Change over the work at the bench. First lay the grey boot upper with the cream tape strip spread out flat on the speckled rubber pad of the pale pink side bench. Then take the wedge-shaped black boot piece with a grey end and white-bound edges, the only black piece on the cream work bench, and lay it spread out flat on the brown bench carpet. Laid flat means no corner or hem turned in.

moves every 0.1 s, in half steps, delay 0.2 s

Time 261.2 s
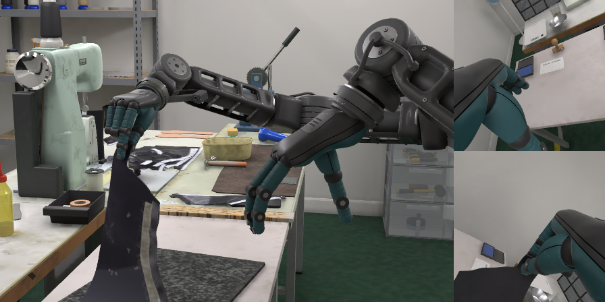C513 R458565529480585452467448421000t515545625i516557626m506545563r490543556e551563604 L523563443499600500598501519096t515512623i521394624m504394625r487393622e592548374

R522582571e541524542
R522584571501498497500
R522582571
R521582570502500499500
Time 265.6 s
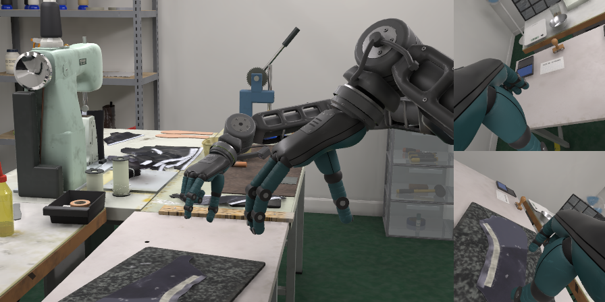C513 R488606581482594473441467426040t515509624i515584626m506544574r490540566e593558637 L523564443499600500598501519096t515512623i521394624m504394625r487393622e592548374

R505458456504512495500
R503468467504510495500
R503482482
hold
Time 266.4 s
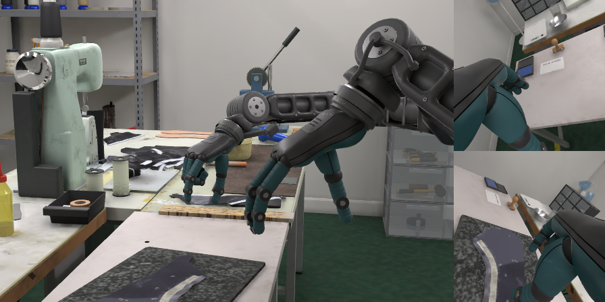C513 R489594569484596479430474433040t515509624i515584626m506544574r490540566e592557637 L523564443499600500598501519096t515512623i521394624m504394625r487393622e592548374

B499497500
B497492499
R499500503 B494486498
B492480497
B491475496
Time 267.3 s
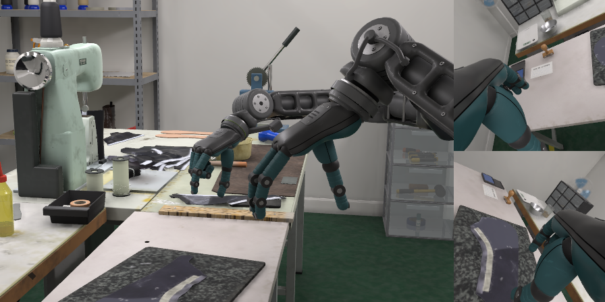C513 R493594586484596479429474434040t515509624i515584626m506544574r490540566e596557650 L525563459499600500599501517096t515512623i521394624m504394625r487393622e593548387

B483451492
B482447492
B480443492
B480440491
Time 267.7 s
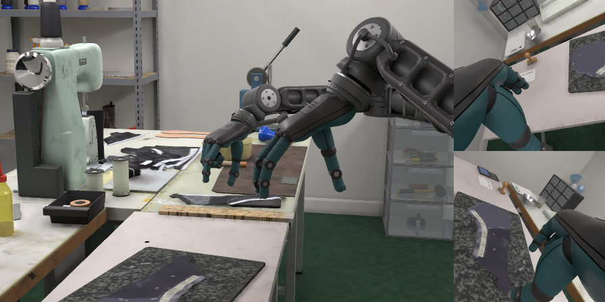C513 R498594611483596480428474436040t515509624i515584626m506544574r490540566e602557671 L528564483500600500599500515096t515512623i521394624m504394625r487393622e594548409

B480437491
B479435490
B478433490
B479431490
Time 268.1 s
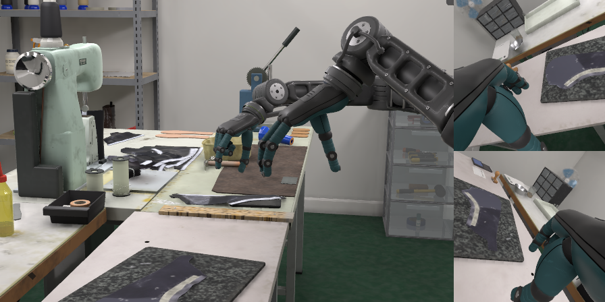C513 R505594643483596480426474438040t515509624i515584626m506544574r490540566e611557700 L531563514499600500599501512096t515512623i521394624m504394625r487393622e595548437

B480430490
B480430490
B480430490
B481431490
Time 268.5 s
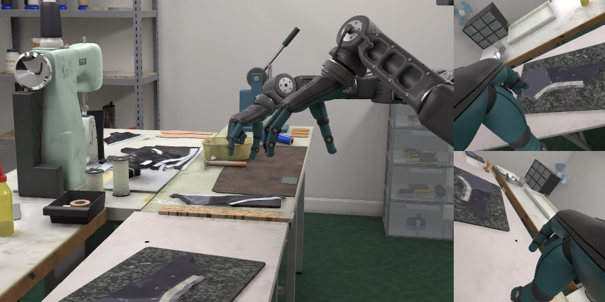C513 R513594678482596481424474440040t515509624i515584626m506544574r490540566e620557732 L535563549499600500600501509096t515512623i521394624m504394625r487393622e597548470

B482432490
B483433490
B484435490
B485438491
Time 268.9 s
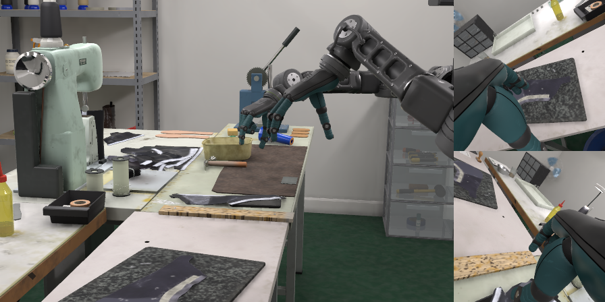C513 R521594714482596481422474443040t515509624i515584626m506544574r490540566e630557764 L539564584499600500600501506096t515512623i521394624m504394625r487393622e599548503

B487441492
B488444492
B488448492
B490453493
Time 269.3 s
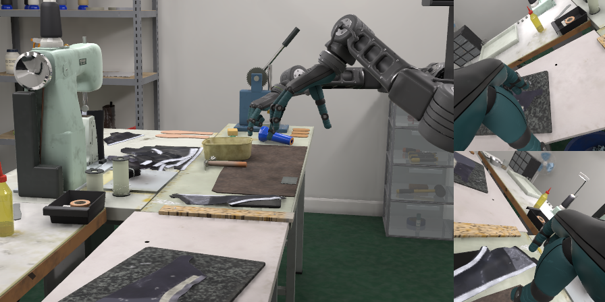C513 R528594745481596482421474445040t515509624i515584626m506544574r490540566e639557793 L543564615500600500600500504096t515512623i521394624m504394625r487393622e600548533

B492458494
B492462495
B493467495
B495473496
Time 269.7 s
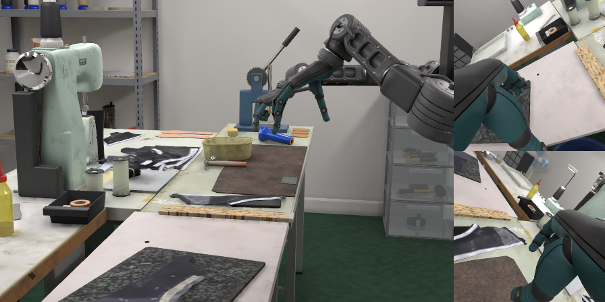C513 R534594768481596482420474446040t515509624i515584626m506544574r490540566e646557814 L546564638499600500600501502096t515512623i521394624m504394625r487393622e601548556

B497479497
B497485498
B498490499
hold
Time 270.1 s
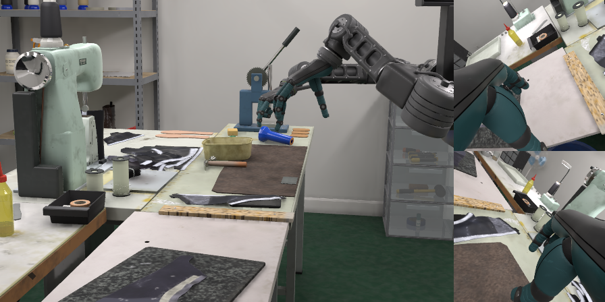C513 R537594780481596482419474447040t515509624i515584626m506544574r490540566e650557827 L547564649500600500600500500096t515512623i521394624m504394625r487393622e602548569

hold
hold
hold
hold
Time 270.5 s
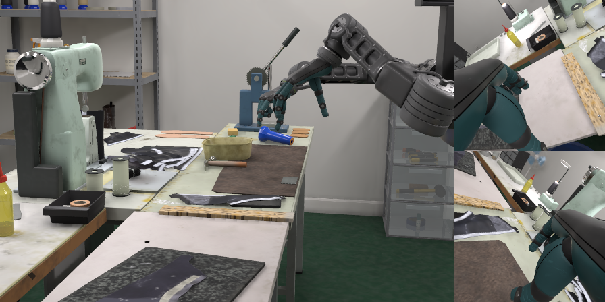C513 R537594783480596482419474447040t515509624i515584626m506544574r490540566e650557830 L547564652499600500600501500096t515512623i521394624m504394625r487393622e602548572

hold
hold
hold
hold
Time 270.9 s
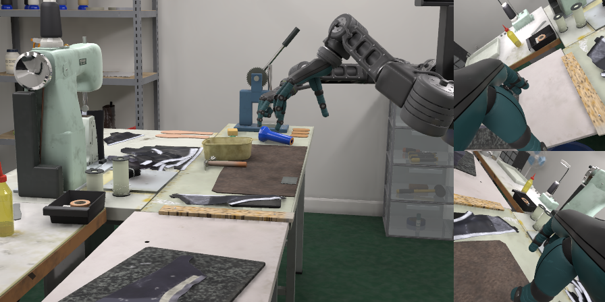C513 R537594782480596482419474447040t515509624i515584626m506544574r490540566e650557830 L547564652499600500600501500096t515512623i521394624m504394625r487393622e602548571

hold
R501508476502508496500
R501520450504516491500
R503530427503524486500
R503534412505530485500
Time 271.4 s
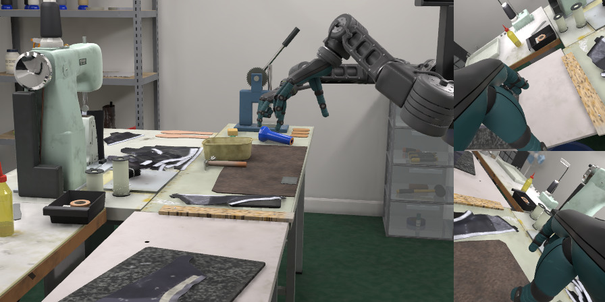C513 R537595781481597484418475449040t515509624i515584625m506544574r490540566e650558830 L547564652499600500600501500096t515512623i521394624m504394625r487393622e602548571

R503534408506532484500
R501534409506532484500
R502534413506534484500
R502536418506534484500
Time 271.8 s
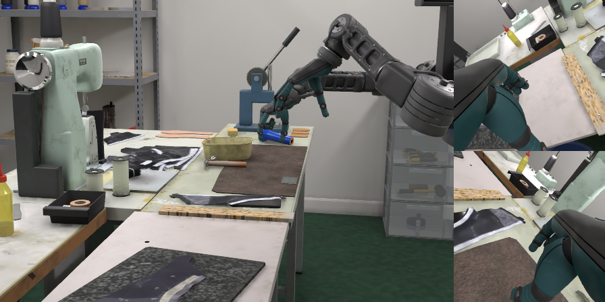C513 R538602763490599490407487467040t515509624i515584625m506544574r490540566e640566827 L547564652500600500600500500096t515512623i521394624m504394625r487393622e602548572

R500538426506532484500
R501540431506530484500
R502546432506526487500
R504554431505522490500e447534443
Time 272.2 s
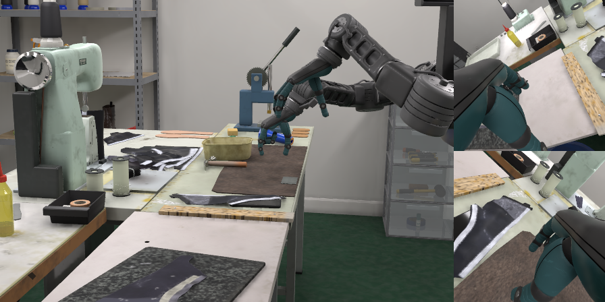C513 R538610746500600496400500491040t515509624i515584626m506544574r490540566e624578816 L547564652499600500600501500096t515512623i521394624m504394625r487393622e602548572

R503560438502514492500
R502560451501510494500
R503558465502506496500
R502546477502504499500
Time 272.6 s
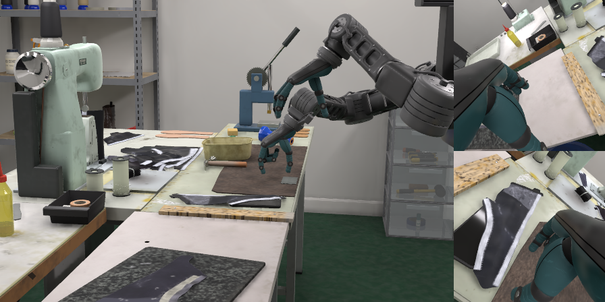C513 R539622732508600498401508507040t515509624i515584625m506544574r490540566e612586804 L547564652499600500600501500096t515512623i521394624m504394625r487393622e602548572

R501526490
R501508497
R500500500500500500500
hold
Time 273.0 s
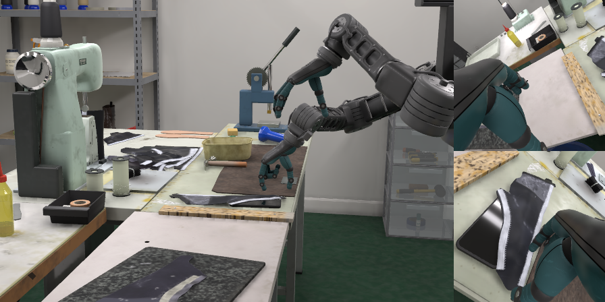C513 R539631726510599499401510511040t515509624i515584626m506544574r490540566e610590799 L547563652499600500600501500096t515512623i521394624m504394625r487393622e602548572

R500500500
R500504500499500498500
R500506500
R501508497
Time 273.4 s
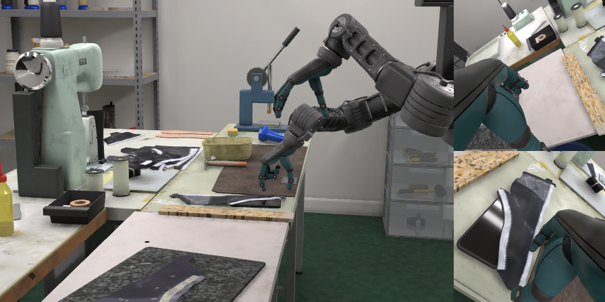C513 R539632726510599499401510511040t515509624i515584625m506544574r490540566e610591799 L547564652499600500600501500096t515512623i521394624m504394625r487393622e602548572

R501510494
R501510494
R501510494
R501510494
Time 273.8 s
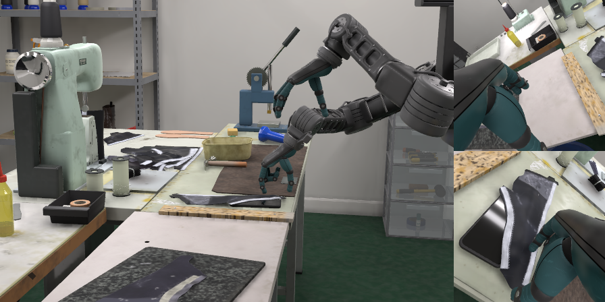C513 R540634725511599499401511511040t515509624i515584625m506544574r490540566e610591798 L547564652499600500600501500096t515512623i521394624m504394625r487393622e602548572

R501510494
R501508494
R503508493
R503510493
